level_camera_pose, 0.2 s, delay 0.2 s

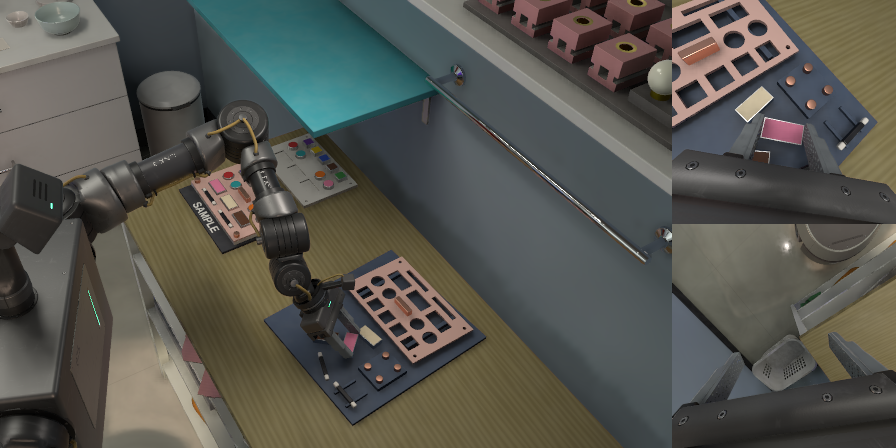R -54 1032 348, 0 100 0, -14 0 99, 110. L 30 1242 948, 56 82 -15, -26 0 -96, 51. Base. Camera 1289, 0 69 72, 100 0 0
R486758337500600500486500599110 L507810487556582485474500404051 B500500500

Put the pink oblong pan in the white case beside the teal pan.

L502809507557582491485500401045
